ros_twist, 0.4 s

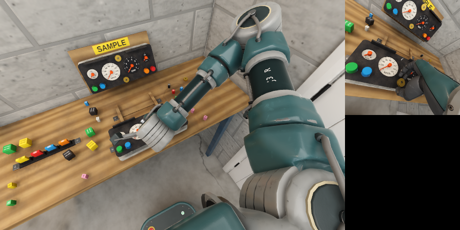R 399 -82 65, 0 -1 -100, 97 -23 0, 29, tips 15 25 124, 23 69 126, 6 69 125, -10 40 66, -22 39 60. Base. Camera 118 -34 586, 52 -24 -82, -43 -90 0

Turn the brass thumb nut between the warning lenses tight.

twist: {linear: {x: 0.000, y: -0.002, z: -0.001}, angular: {x: 0.00, y: 0.01, z: -0.05}}
gripper: {position: 0.018}
thumb: {thumb_x: 0.000, thumb_y: 0.013, thumb_z: -0.001}
index: {index_x: 0.000, index_y: -0.019, index_z: 0.000}
middle: {middle_x: 0.000, middle_y: -0.017, middle_z: 0.001}
ring: {ring_x: 0.000, ring_y: 0.000, ring_z: 0.000}
little: {little_x: 0.000, little_y: 0.000, little_z: 0.000}
cmd_vel: {linear: {x: 0.000, y: 0.000}, angular: {z: 0.000}}
